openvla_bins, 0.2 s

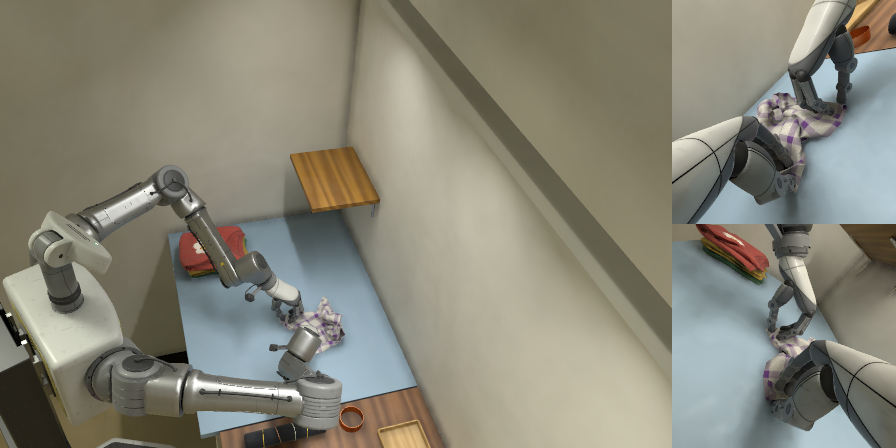R -105 393 1946, -7 73 68, 9 -68 73, 15, tips 16 37 134, 25 67 135, 6 70 135, -11 68 131. L -158 297 2043, -8 73 68, -100 -9 -1, 10, tips 17 -40 133, 25 -65 135, 6 -66 135, -11 -62 131. Base. Camera 2435, 7 -73 -68

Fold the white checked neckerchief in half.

128 128 128 128 128 128 30 128 131 127 128 126 128 128 126 127 128 126 128 128 128 128 128 128 128 33 128 130 129 128 128 128 128 128 129 128 126 128 128 128 128
